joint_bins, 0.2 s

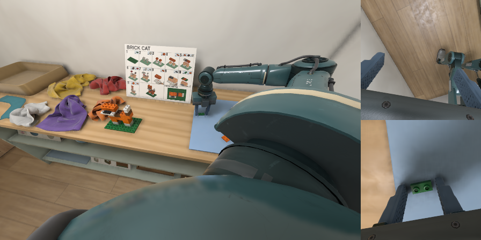R joints 63 90 -78 107 85 -76 59, 353 -469 21, 0 -1 -100, -66 -75 1, 45. L joints 19 103 -6 108 106 -99 16, 336 469 225, 0 0 -100, 0 -100 0, 110. Torso joints 355. Base. Head -44 46. Camera 87 -56 464, 50 -48 -72, -69 -72 0

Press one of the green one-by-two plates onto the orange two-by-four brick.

128 128 128 128 128 128 128 12 128 128 128 128 128 128 128 255 128 128 128 128 128 128
